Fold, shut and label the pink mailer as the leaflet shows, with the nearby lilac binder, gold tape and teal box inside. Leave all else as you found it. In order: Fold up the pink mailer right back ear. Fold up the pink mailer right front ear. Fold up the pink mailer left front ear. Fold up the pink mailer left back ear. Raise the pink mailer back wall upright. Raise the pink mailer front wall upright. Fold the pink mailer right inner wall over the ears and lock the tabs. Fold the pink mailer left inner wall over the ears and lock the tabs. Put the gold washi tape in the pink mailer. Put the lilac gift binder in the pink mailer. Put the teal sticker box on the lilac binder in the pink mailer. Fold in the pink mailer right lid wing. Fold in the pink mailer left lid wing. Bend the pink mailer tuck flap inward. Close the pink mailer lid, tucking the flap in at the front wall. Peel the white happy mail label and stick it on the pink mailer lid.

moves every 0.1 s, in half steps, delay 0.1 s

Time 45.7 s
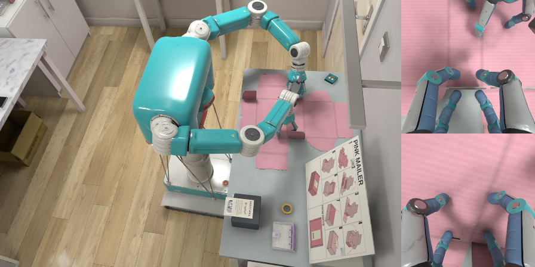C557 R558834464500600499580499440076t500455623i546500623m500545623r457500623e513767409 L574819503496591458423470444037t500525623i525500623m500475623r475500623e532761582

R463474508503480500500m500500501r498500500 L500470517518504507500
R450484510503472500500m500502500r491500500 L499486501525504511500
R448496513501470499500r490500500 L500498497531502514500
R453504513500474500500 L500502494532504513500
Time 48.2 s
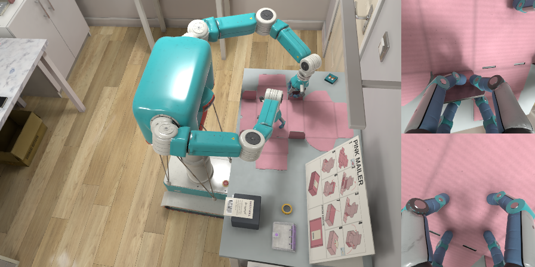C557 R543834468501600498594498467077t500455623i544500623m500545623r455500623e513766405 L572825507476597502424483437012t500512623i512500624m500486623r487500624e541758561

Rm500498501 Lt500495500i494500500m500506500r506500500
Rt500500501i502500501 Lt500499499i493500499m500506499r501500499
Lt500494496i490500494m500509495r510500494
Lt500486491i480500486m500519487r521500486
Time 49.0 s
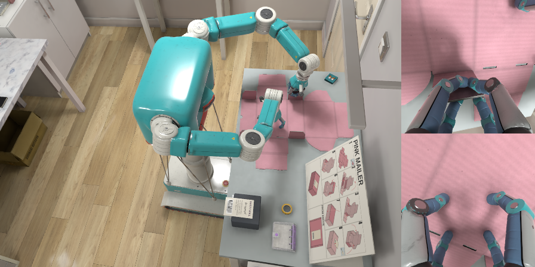C557 R543834468501600498594498467077t500455623i544500623m500545623r455500623e513766405 L572825508482598502423487437001t500507622i507500623m500492622r492500622e540758562

Ri503500500 L477492503496500465500
Rm500498500 L477494503497500469500
Ri503500501 L475496503496500476500
R497528497 L472500500497500486500
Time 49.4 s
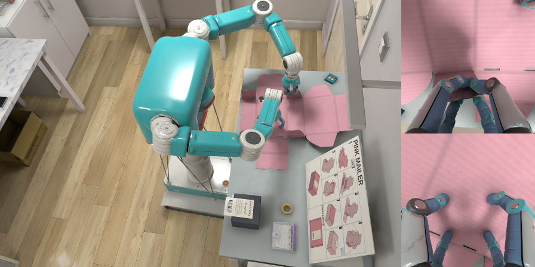C557 R543834468501600498595498467076t500455623i545500623m500545623r455500623e513766405 L568824508506600499422505437001t500507622i507500623m500492622r492500622e537754572

Ri503500501 L469504500
L466508500
L465514501
Rr501500502 L465522501
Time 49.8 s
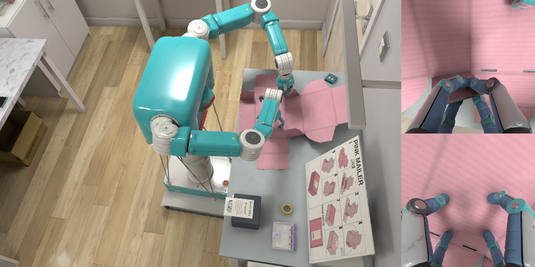C557 R543834469501600498595499468075t500455623i546500623m500544623r453500623e513766405 L563824509512599499423509437002t500507622i507500623m500491622r492500622e536754576

Rm500501501r502500502 L465528501
L465534501
Rt500501499m500498500 L469540503
R499512496504504501500t500510500i490500500m500490500r510500501 L473544501
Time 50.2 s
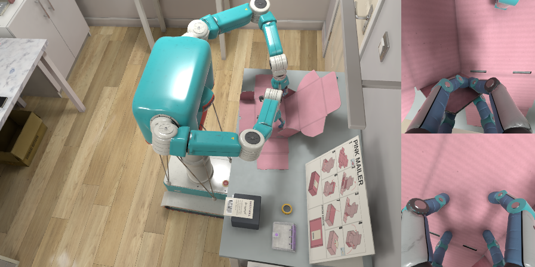C557 R543834469501600498595498467075t500455623i547500623m500543623r453500623e513766405 L557826509513599498423509437002t500507622i506500622m500491622r492500622e535754578

R496488496503510503500t500512500i488500500m500488500r512500500 L482546501
R489456497504518501500t500512500m500488500r512500500 L487540501
R484424496503524500500t500511500i488500500r513500500 L494528503
R473424490501528501500t500505500i489500500m500495500r506500500
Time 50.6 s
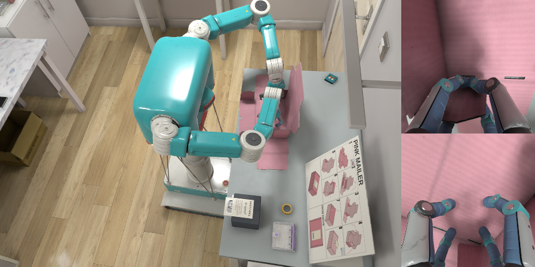C557 R541828468500600500591499459051t500468623i537500623m500532623r465500623e513764403 L554831509512599498423508437002t500507623i506500622m500491622r492500622e535757578

R462436487500532500500t500504500i494500500m500495500r506500500
R453454484501532496500t500501500m500499500r502500500e497484463
R452466480501530490500t500507498i493500497m500492497r510500497
R453480476500526480500t500501499i498500499m500498499r502500499
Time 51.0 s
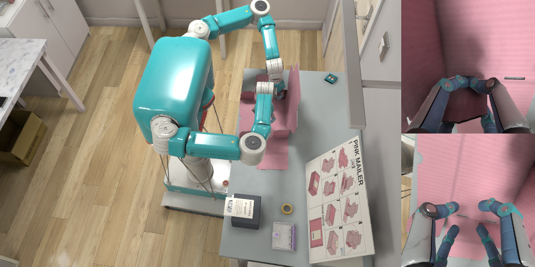C557 R531815464505600500578497437040t500474623i528500623m500527623r472500623e513757394 L554831509512599498423508437002t500507623i506500622m500491622r492500622e535758578

R456488476499520473500t500499500i498500500m500499500r501500500
R456496473500516472500i501500501m500502501
R458498472500516469500t500499501
R458498472500516469500
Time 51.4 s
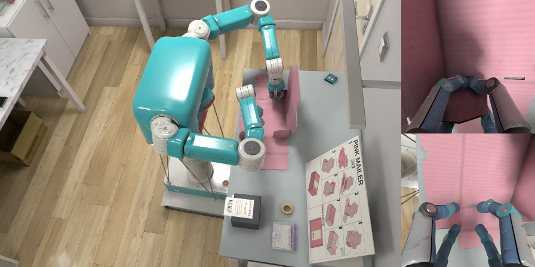C557 R523814459524597499568482429039t500473623i527500623m500526623r473500623e512755389 L554831509512599498423508437002t500507623i506500622m500491622r492500622e535758578

R456498473500516469500
R469498480500512477500
hold
hold
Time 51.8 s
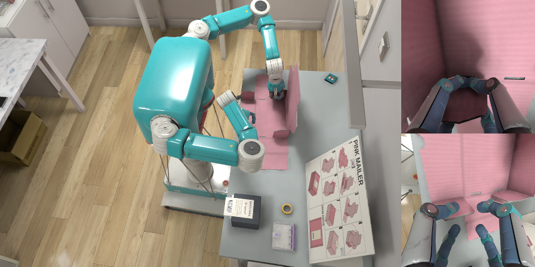C557 R516813455542591496556470423039t500474623i527500623m500526623r473500623e512754388 L554831509512599498423508437002t500507623i506500622m500491622r492500622e535758578

R501498501500500500500
hold
Rt500502500i499500500m500499500r502500500
R503508500t500505500i496500500m500496500r505500500
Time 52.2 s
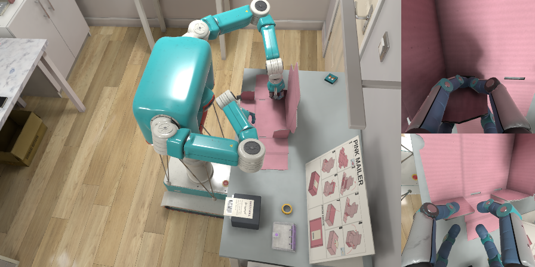C557 R516813455542590496556470423039t500474623i527500623m500526623r473500623e512754388 L554831509512599498423508437002t500507623i506500622m500491622r492500622e535758578

R504518499500498500500t500505500
R508528497500496500500t500505500i496500500m500496500r505500500
R510536496t500505500i496500500m500496500r505500500
R508536497501496501500t500505500i496500500m500496500r505500500
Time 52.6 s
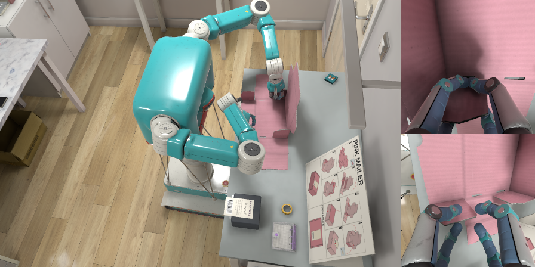C557 R517818454543590496557470424029t500479623i523500623m500522623r478500623e512756387 L554831509512599498423508437002t500507623i506500622m500491622r492500622e535758578

R507530499t500505500i496500500m500496500r505500500
R504518499500498500500t500505500i495500500m500496500r505500500
Rt500505500i495500500m500496500r505500500
Rt500505500i495500500m500496500r505500500
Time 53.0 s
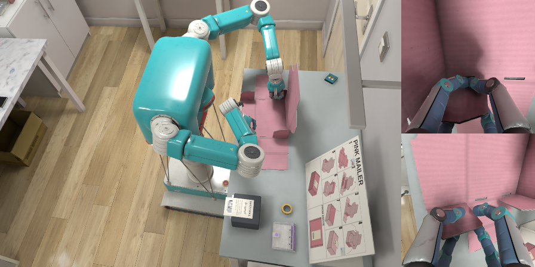C557 R519823454542590497559470425017t500486623i517500623m500517623r484500623e511760386 L554831509512599498423508437002t500507623i506500622m500491622r492500622e535758578

Rt500505500i495500500m500496500r506500500
Rt500505500i495500500m500496500r506500500
Rt500505500i495500500m500496500r506500499
Rt500503500i495500500m500495500r501500499
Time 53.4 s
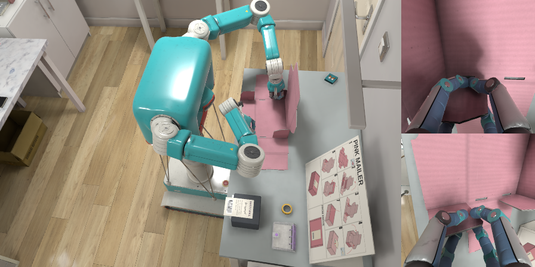C557 R518823454542591497559470425008t500492624i512500623m500513623r489500624e511760386 L554831509512599498423508437002t500507623i506500622m500491622r492500622e535758578

Rt500500499i495500500m500495500
Ri495500500m500499500
R503500500i494500500
R508498500500500511500t500507497i492500496m500491496r509500496
R517494500500500528500t500515492i483500488m500481489r519500489
